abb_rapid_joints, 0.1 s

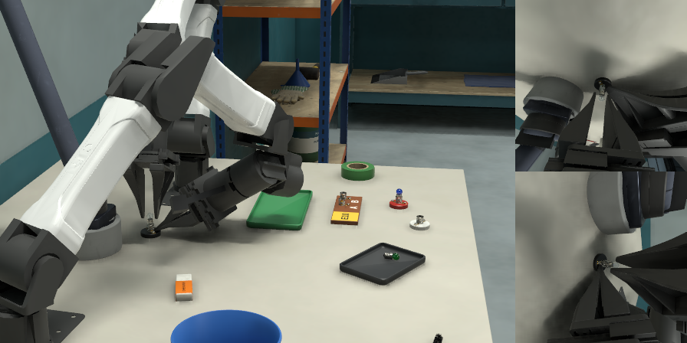R joints 66 51 75 75 36 -24, 89 73 15, -82 13 -55, -54 11 83, 0. L joints 87 -21 141 36 92 8, 70 76 38, 5 -40 -92, 98 19 -2, 19. Camera 569 -1094 517, -25 92 -31, 96 26 -1
T_ROB_R: MoveAbsJ [65.9,50.6,75.3,75.1,36.5,-24.4], vmax, fine, tool0;
T_ROB_R: g_MoveTo 0.0;
T_ROB_L: MoveAbsJ [87.3,-21.1,141.4,36.2,91.9,7.8], vmax, fine, tool0;
T_ROB_L: g_MoveTo 18.6;

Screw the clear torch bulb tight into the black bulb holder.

T_ROB_L: MoveAbsJ [91.0,-19.3,140.1,39.8,102.4,34.1], vmax, fine, tool0;
T_ROB_L: g_MoveTo 24.6;
